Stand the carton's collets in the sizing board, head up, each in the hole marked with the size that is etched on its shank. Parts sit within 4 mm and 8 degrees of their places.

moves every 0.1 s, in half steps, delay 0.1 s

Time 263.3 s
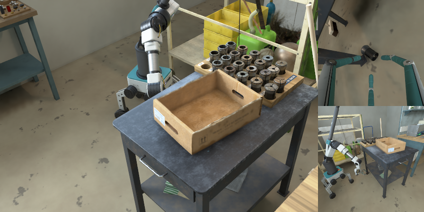C539 R543919666560573467436568536074t500457700i537521700m463522699e472788653

hold
R499496498
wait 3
R503502495
R509510485499500498500
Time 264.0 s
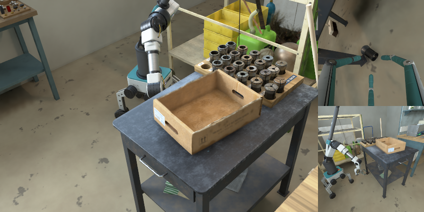C539 R543919665560573467436568536074t500457700i537521700m463522699e472788653

R521524475498498494500
R532538470495496491500
R541546468495496491500
R545548470495496491500
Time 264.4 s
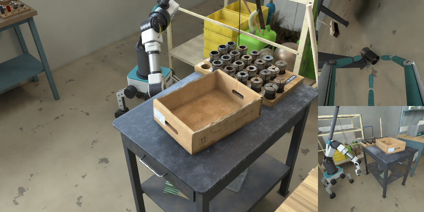C539 R548924661563570467438571533074t500457700i537521700m463522699e475792658

R541542475496498495500
R535534480
R527526486
R521518488
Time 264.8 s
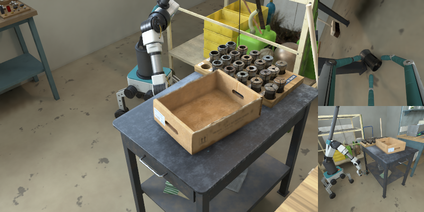C539 R554931657565568466440573531074t500457700i537521700m463522699e480797665

R517516492
R515512493
hold
hold
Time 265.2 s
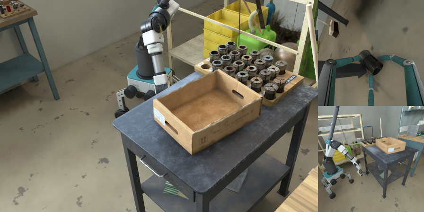C539 R557934655565568466440573531074t500457700i537521700m463522699e483799668

hold
R500496500t500503500i497499500m502498500
Rt500509500i493496500m507496500
Rt500512500i490494500m510494500
Rt500512500i490494500m510494500
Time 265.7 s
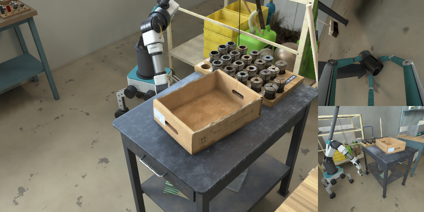C539 R557934655565568466440573531059t500465700i531518700m469518699e483799668

Rt500502500i498499500m502499500
Rt500505498i492495498m508496498
Rt500511496i484491495m516491495
Rt500516496i478488494m521488494
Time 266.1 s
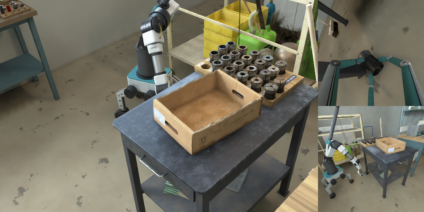C539 R557934655565568466440573531049t500472698i528515699m472515699e483799668

Rt500512497i478489494
R497494502m521491495
R491492505i478490494
R479492512t500509498m522493494
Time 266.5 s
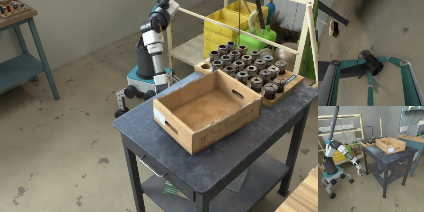C539 R557934655565568466440573531045t500475697i528514699m473513699e482799668

R464494519i477491493e488498494
R447494524
R439494526500498500500i476492494m522494494
R430496525500496500500
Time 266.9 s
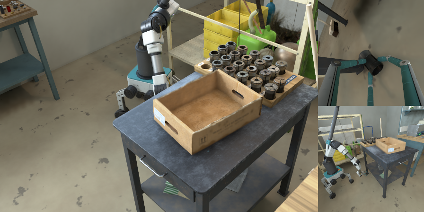C539 R549933659565568466440573531044t500476697i528514699m473513699e479798666

R429496523500492500500t500507499i476493493m523495494
R427496520500488500500t500506499i475493493
R427496517500486500500
R427498514500486500500i476493493m524495493
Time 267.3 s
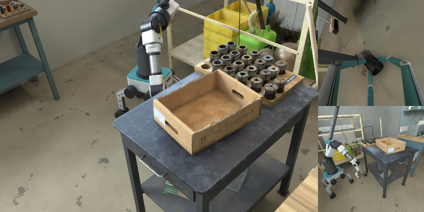C539 R537933663567568470438573528044t500477697i528515699m473514699e473797664

R425498511500486500500
R425498511501486502500t500505499i476494494
R425496508501486502500m523496494
R425496508501484502500
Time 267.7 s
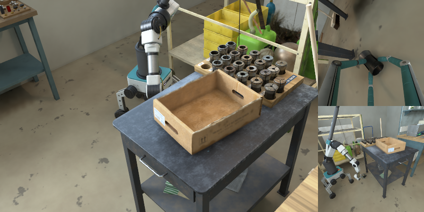C539 R524933665569568476436573523045t500477697i528515699m473514699e467796663

R424498507500484500500t500504499i475494493m524496493
R424498504500486500500e466500502
R425498506500486500500i475495493e458500505
R424496507500486500500t500503500
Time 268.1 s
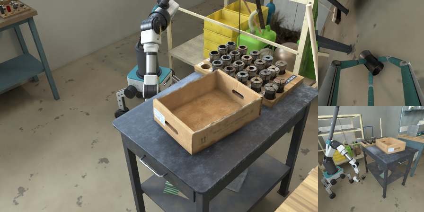C539 R511933667571568483434573517045t500477697i528515699m473515699e461796662

R426496503498488501500
R434498504498492501500m524497494
R444500506i475495493
R461502505500498500500t500502499
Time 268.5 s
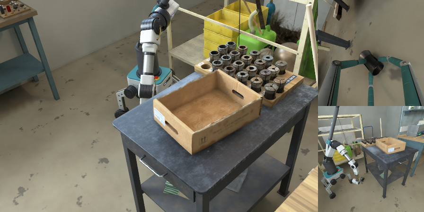C539 R500933668572568486433573513045t500477698i528515699m473515699e456796663

R474504506t500502500i482495496m517496496
Rt500501500i494499499m506499499
R494500502t500500501i501500500m500501500
Rt500499500i501501500m499501500
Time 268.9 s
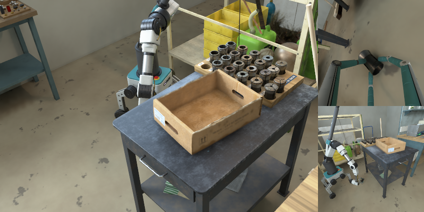C539 R497934668573567487434574512047t500476698i530515700m472515699e455797665

Rt500498500i501502500m499502500
Rt500498500i501502500m498502500
Rt500492501i504504500m495503500
Rt500483501i509506500m491506500
Rt500481501i509506500m491506500
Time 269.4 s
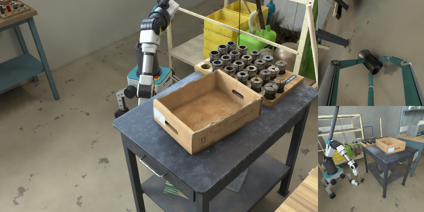C539 R496934668572568487433573512058t500469698i533518700m468518699e455797665

Rt500489501i505503500
hold
hold
R500496500
R500490500
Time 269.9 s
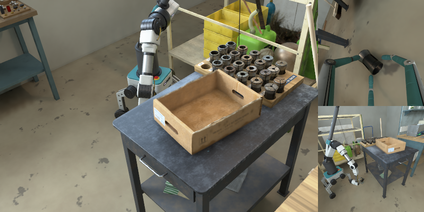C539 R496934668572568487433573512079t500454700i540523700m461523699e455797665

R500482500
R500476500
R500470500
R503464500501500504500
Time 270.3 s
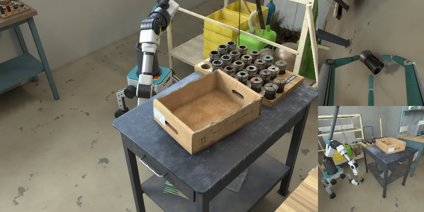C539 R496931668572568486433573513079t500454700i540523700m461523699e454794662

R509458498502500509500
R516456495503500520500
R523458494505500532500
R532464495508498539500
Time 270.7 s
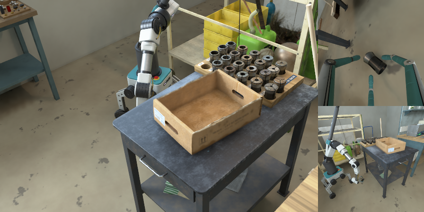C539 R498925667564576487426565514079t500454700i540523700m461523699e453784652

R536470497508498542500e521434443
R540474496508498542500e528444455
R542478495509500544500
R545482495509500544500
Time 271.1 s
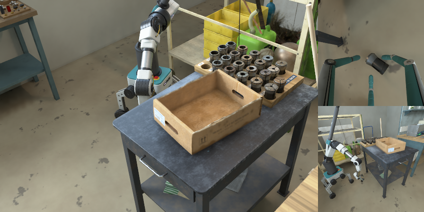C539 R503922666543590491412544516079t500454700i540523700m461523699e457773643

R545486495509500544500e567470475
R546490497509500544500e591474479
R542492495508500542500e610474484
R536492494506500533500e603478492
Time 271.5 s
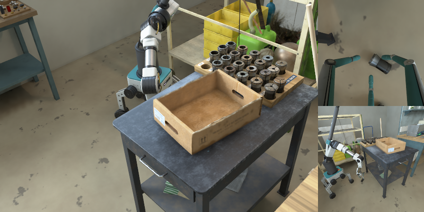C539 R510921666519598497404519518079t500454700i540523700m461523699e470768638

R528494493503500523500e578486499
R516496495500500513500e542496502
Re515504503
R502498499
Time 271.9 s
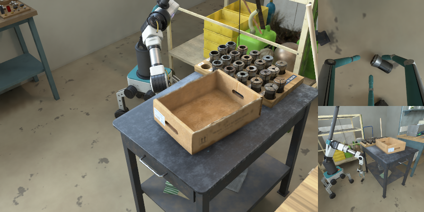C539 R513921665509600499402509518079t500454700i540523700m461523699e480766638

Re492506503
hold
hold
hold
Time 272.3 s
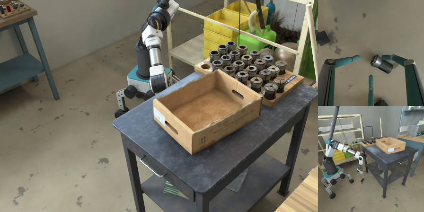C539 R513921665509600499402509518079t500454700i540523700m461523699e479766638

hold
R502506499
R502516499500502500500e496522511
R502534499e491540520
R500548500500504500500e487552528
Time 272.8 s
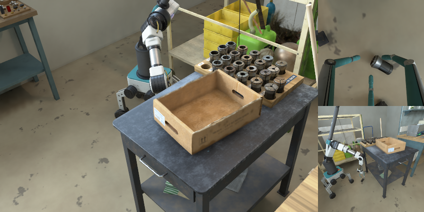C539 R513924665508600499402509519079t500454700i540523700m461523699e478769639

R500550500e488554533
R500544500e486548531
R500532500e487538526
R500526500e492532522
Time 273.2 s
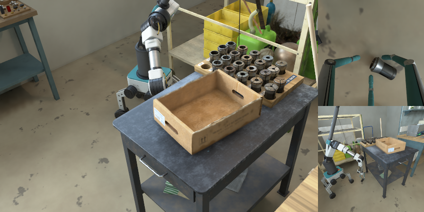C539 R513932665508600499402508520079t500454700i540523700m461523699e475776644

R500520500
R500518500
R500510500
hold
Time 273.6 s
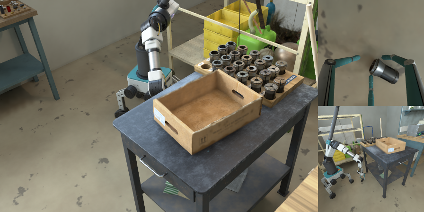C539 R513936665508600499402508520079t500454700i540523700m461523699e475779646

hold
Rt500503500i497499500m502499500
Rt500508500i493496500m507496500
Rt500512500i489494500m510494500
Rt500512500i489494500m510494500
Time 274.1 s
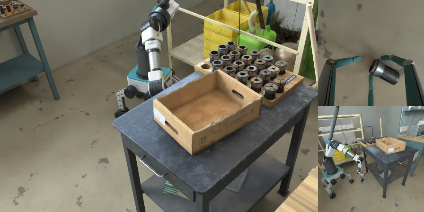C539 R513936665508600499402509520064t500462700i533519700m467519699e475780646

Rt500511500i499500500m505497500
Rt500501499i495498499m505498499
Rt500503498i488494497m511495497
Rt500507497i481490495m518491495
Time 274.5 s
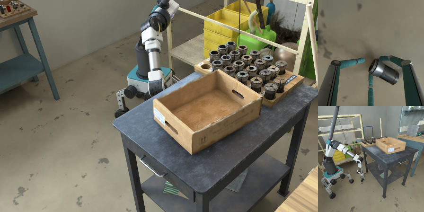C539 R513936665508600499402509520056t500470699i532517700m468517699e475780646

Ri481491495
hold
hold
hold
hold
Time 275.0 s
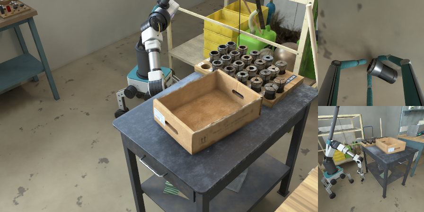C539 R513936665509600499402509520047t500478697i531512699m468512698e475780646

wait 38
R500486500
R500474500
R500462500
R498456501
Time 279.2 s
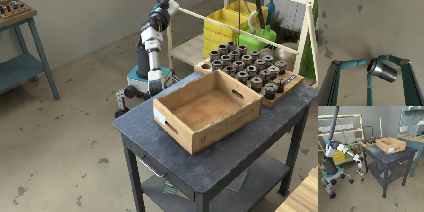C539 R513933665509600498402509520047t500478697i531512699m468512698e474777645

R498454501
R500452500
R500452500500500503500e492470481
R502450499499500506500e492472481
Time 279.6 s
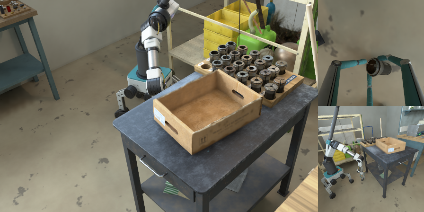C539 R513925665508600498402509520047t500478697i531512699m468512698e472772641

R503450500502500512500e499472483
R503452500503500513500e509472485
R498468501503500513500e514482492
R492486503
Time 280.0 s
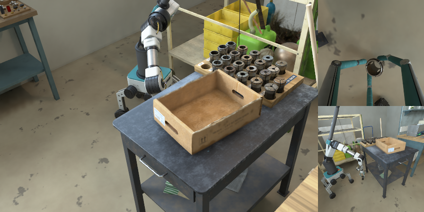C539 R513918665502600500402502520047t500478697i531512699m469512698e472767638

R492498503
hold
R498498501
hold
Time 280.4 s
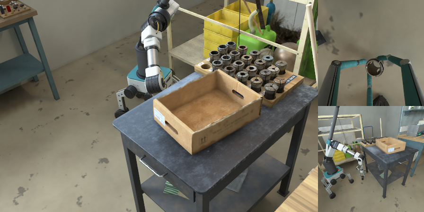C539 R512918665500600500402500520047t500478697i531512699m469512698e472767638

hold
hold
hold
hold
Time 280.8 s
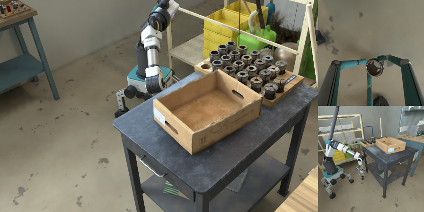C539 R512919665500600500402500520047t500478697i531512699m469512698e472767638

hold
hold
hold
hold
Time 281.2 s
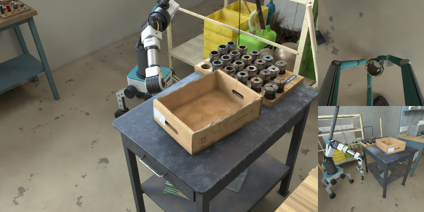C539 R512919665500600500402500520047t500478697i531512699m469512698e472767638

hold
hold
hold
hold
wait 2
